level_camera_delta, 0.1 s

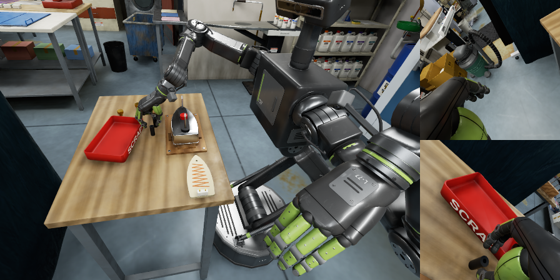R -204 498 661, -1 100 3, -98 -1 -20, 32, tips 15 23 125, 23 70 125, 6 71 125, -10 41 66, -21 39 59. L 164 308 154, -1 100 0, 89 1 45, 96, tips 15 12 123, 21 -106 124, 4 -106 125, -13 -107 122, -28 -104 102. Base. Camera 1406, 4 65 76, 100 -6 0

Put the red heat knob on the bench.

R518460503500500500500t500500500i500500500m500500500r500500500l500500500 L500500500500500500500 B500500500
